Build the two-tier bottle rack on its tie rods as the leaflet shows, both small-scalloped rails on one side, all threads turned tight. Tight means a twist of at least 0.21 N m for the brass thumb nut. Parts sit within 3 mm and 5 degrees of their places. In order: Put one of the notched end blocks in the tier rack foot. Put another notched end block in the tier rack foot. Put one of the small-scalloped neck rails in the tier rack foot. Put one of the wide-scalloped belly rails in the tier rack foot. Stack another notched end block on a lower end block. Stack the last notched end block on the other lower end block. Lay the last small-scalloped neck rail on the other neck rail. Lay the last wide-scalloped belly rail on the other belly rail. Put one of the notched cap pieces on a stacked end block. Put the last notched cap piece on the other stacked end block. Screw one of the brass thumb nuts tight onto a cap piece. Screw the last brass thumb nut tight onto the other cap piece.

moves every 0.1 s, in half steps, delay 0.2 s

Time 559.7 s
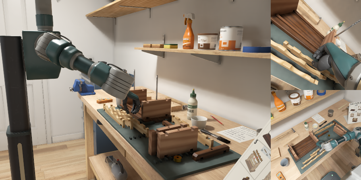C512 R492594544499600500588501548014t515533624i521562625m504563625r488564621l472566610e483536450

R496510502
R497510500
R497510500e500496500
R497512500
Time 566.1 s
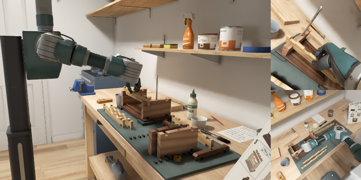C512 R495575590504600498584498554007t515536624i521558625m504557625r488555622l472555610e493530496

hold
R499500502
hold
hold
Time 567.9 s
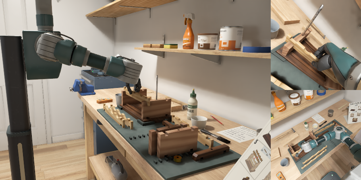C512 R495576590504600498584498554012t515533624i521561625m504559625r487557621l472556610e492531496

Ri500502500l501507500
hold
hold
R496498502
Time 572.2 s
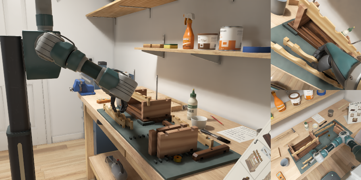C512 R474599568499600499589501546018t515530624i521563625m504563625r487564621l472566610e486546481

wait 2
R497500500l501498500
Rt500504500i500496500m500496500r500495500l501493500
hold
Ri500496500m499495500r500495500l500494499
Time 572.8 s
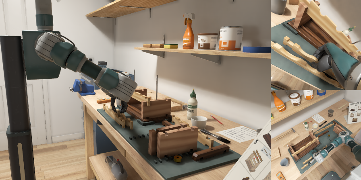C512 R474600568499600499589501546018t515530624i521563625m504563625r487564621l472565610e486546481

Rt500503500i500496500m499495500r500495500l500494499
Rt500501500i500495500m500495500r500495500l500495500
Ri500499500m501500500r500496500l500499500
Rt501508498i500498499m500500499
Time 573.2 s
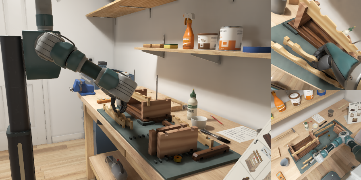C512 R474600568499600499589501546010t515533624i521559625m504558625r487557622l472556609e486546481

Rt501514495i499495497m500498498
Rt501515495i499493497m500496498
Ri499492497
R497492500i500491497m500494498r500497499l500499500
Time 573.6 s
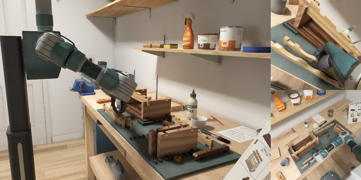C512 R474600568499600499589501546008t515535624i521559625m504558625r487554622l472555609e486546481

R497482500
R499464502e512480501
R496444502e518470504
R498420503e519462508
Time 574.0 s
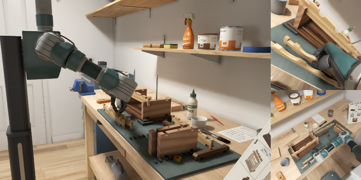C512 R474599568500600499589501546007t515536624i521558625m504557625r487552621l472555609e486546481

R501402506500498500500e520458510
R507392511e522450515
R513390513e521446519
R521392519e520446520
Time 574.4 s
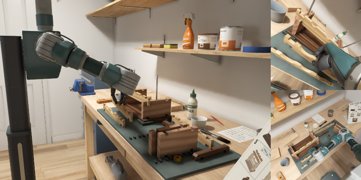C512 R474583569500600500589501546007t515536624i521558625m503557626r487552621l472554609e490539483

R527396524e517444524
R535400530e515444522
R542404533e511444524
R547410537500500500500e509448525
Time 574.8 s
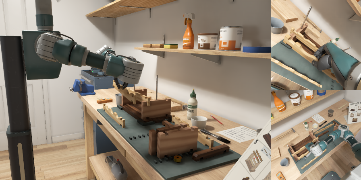C512 R479561572499600500588501547007t515535624i521558625m503557626r487552621l472554609e494527487

R553414542e507448523
R560420547
R566428549
R570442553500498500500
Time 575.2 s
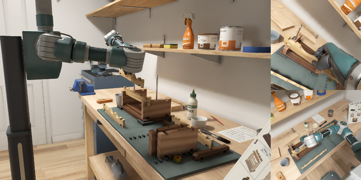C512 R490542580499600499588501547007t515535624i521558625m503557626r487552621l472554609e496516493

R577452558501498498500
R580470560
R578492559
R567518550
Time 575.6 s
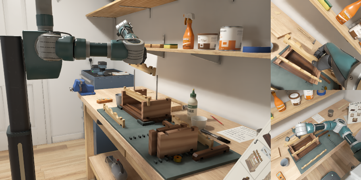C512 R506529591498600499588502548007t515535624i521558625m503557626r487552621l472554609e496507501

R555544540
R536570528e494528511
R520592516
R508604506
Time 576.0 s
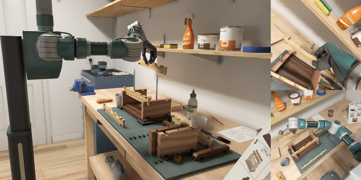C512 R521532602498600499588502548007t515535624i521558625m503557626r487552621l472554609e493507510

R502608501
R497594500t500513496m501494497r501500500
R494576501
R494552501
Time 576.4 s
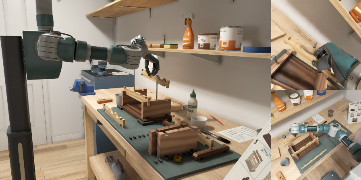C512 R524552604499600499588501548007t515535624i521558625m503557626r487552621l472554609e493517510

R497530500
R497512500
hold
R497500500500498500500
